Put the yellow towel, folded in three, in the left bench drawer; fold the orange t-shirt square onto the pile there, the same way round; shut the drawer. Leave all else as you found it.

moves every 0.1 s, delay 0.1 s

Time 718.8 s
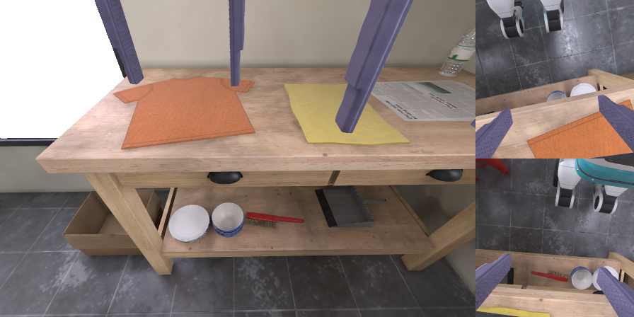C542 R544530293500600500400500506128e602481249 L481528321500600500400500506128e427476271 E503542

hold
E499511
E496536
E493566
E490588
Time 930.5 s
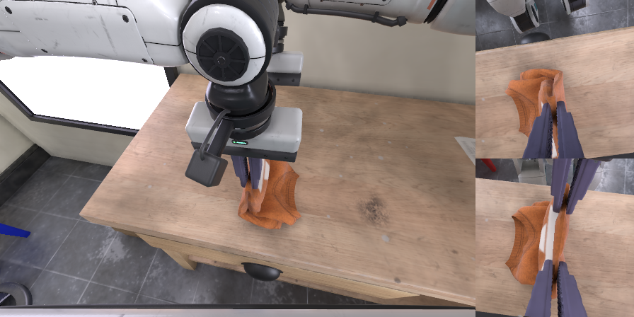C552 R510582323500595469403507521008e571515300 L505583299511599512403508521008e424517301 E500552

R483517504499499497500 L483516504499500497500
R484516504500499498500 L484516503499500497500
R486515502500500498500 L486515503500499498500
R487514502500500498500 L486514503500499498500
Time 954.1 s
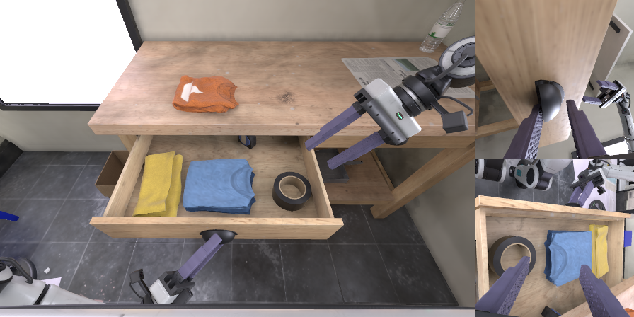C552 R546592322437577493423438516074e627536263 L488636290571480568488402484036e394592257 E500552

hold
R497500502501500499500 L499500498498501497526
R495499504
R494499505501500499500 L493500496
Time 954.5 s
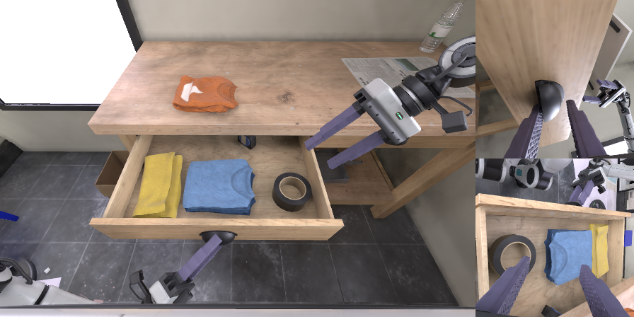C552 R546592323437578493423439516074e627536263 L488636289571480568488402484036e394592257 E500552

R494499505502501498500 L486500493
R493499505503501498500 L482500492
R493499506502500498500 L484500492499500498500
R493499507502500498500 L485500492
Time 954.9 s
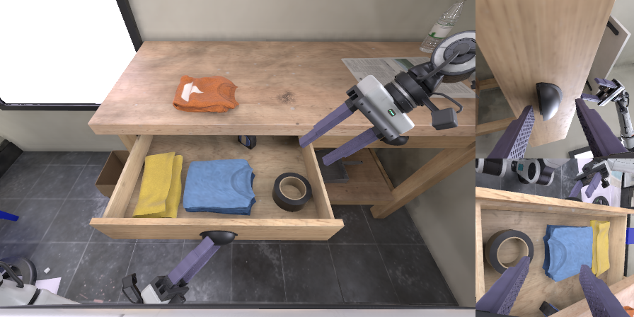C552 R543592325439579496421440515074e626535265 L484636287571480568486402485062e392590256 E500552

R493499507502500498500 L485500493e489496489
R492499506502500497500 L486499493500500500500
R492499507503501497500 L486499493500500501500
R491499508503501498500 L487496493500501502500
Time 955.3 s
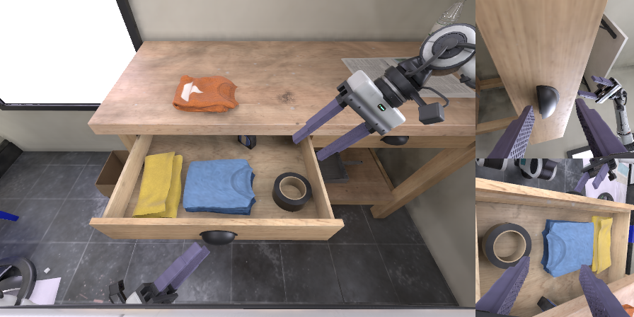C552 R540591328442582498419443513074e624534269 L477636284570480568485402486062e388589252 E500552

R491499508503500498500 L488492492499501503500
R490499508503500497500 L488487492499501503500
R490499509503501497500 L489483492499501503500e481480490
R490499509503501497500 L490481493499501503500e480479486
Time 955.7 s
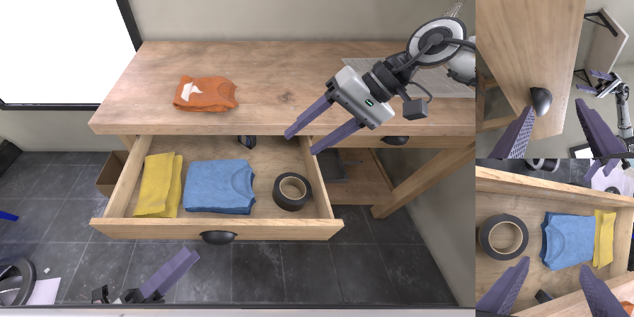C552 R536591331446584502417446511074e621533273 L471632280572484568489401487062e381582250 E500552

R490498509503500497500 L491480495500501504500
R490498509503500497500 L493480499499501506500
R490498509503501497500 L495480502498502507500
R489499509504501497500 L497478506498503508500
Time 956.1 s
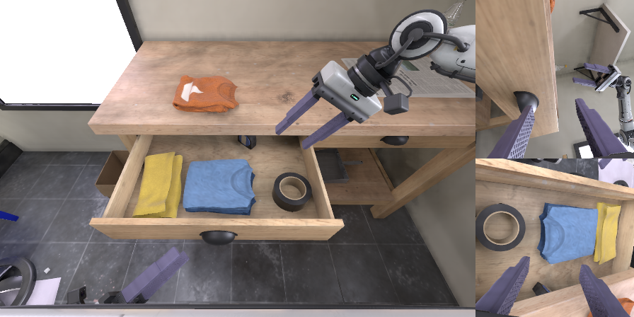C552 R532590335449586505415449509074e617531277 L468625278573489567495401489062e372571245 E500552

R489499509504500497500 L497476509497503510500
R489498509503500497500 L498474513497502511500
R489498510503501497500 L498473516497503510500
R489499510504501497500 L499473519497503510500
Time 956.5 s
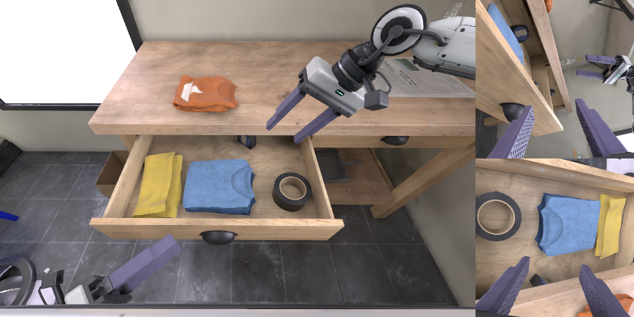C552 R527590339454588510412453507074e613529282 L466613282576505565511401494062e364554239 E500552

R489499510504500497497e488490509 L499474520498503510500
R489498510503500496500e488492509 L498476521498503510500
R489497510503501496500e489494508 L497479522497502511500
R489499509504501497500 L497483523496503512500
